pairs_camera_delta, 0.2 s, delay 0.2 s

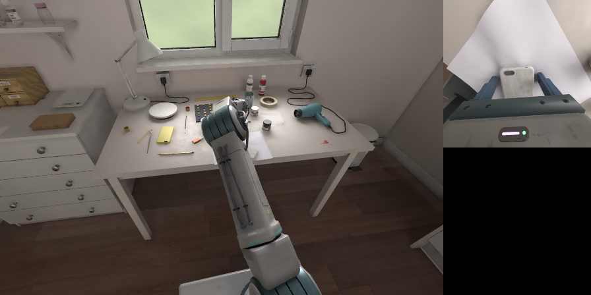R 68 -5 981, 0 74 67, 48 -59 65, 87. Base. Head -11 42. Camera 1420, 0 -74 -67

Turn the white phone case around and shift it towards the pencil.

position x=+0 y=-1 z=-1 rotation rx=-0.2 ry=+0.0 rz=+0.0 grip=+2 | base forward=+0 left=+0 turn_left=+0.0
